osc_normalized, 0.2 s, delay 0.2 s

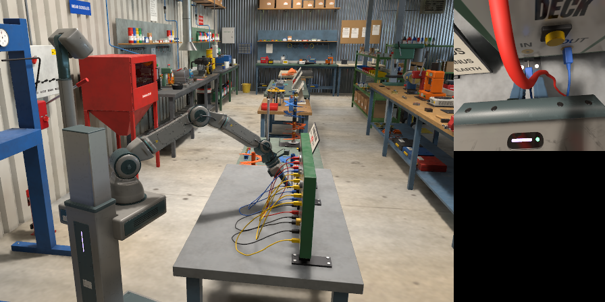R 571 -563 88, 17 -54 -82, -95 -31 0, 12. Base. Camera -1160 -1116 773, 86 44 -28, 46 -89 0

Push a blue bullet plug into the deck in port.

[0.000, 0.000, 0.000, 0.000, 0.000, 0.000, 1.00, 0.000, 0.000, 0.000]
